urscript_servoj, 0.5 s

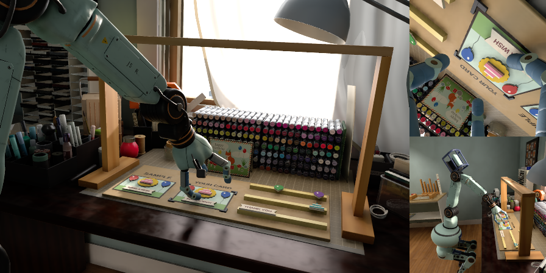R joints 21 -1 118 0 15 -112, 496 -195 63, 51 -27 -82, 4 96 -29, 79, tips 0 -47 147, 42 24 146, -41 24 146. Torso joints 23. Base. Camera -275 -432 408, 91 30 -28, 32 -95 4
servoj([0.3696, -0.0207, 2.0604, 0.0065, 0.2666, -1.9533])
rq_move(113)
set_thumb([0.000, -0.047, 0.147])
set_index([0.042, 0.024, 0.146])
set_middle([-0.041, 0.024, 0.146])
set_torso([0.023])
set_base([0.000, 0.000, 0.0000])

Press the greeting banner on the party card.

servoj([0.3671, 0.0102, 2.0779, -0.0087, 0.2215, -1.9374])
set_thumb([0.000, -0.047, 0.146])
set_middle([-0.041, 0.023, 0.147])
set_base([0.000, 0.000, 0.0002])
